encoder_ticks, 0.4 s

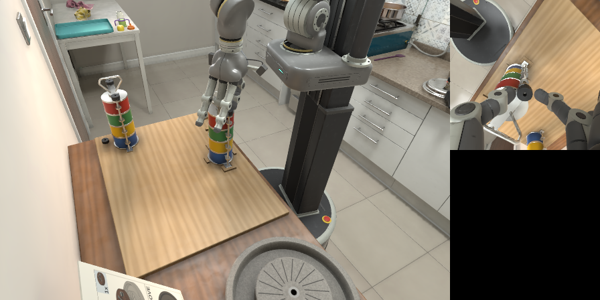R joints -20 10 15 131 -16 45 -21, 378 216 257, 0 0 -100, 68 73 0, 29, tips 0 -27 176, 30 121 160, 0 25 178, -30 115 165. Torso joints 855. Base. Camera 569 918 701, -19 -74 -64, -97 24 1
1816,2166,2216,3539,1864,2563,1813,29,0,-27,176,30,121,160,0,25,178,-30,115,165,855,0,0,2048

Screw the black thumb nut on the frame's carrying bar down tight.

1851,2167,2254,3540,1854,2562,1541,30,0,-27,176,30,125,156,0,26,178,-30,122,160,855,0,0,2048
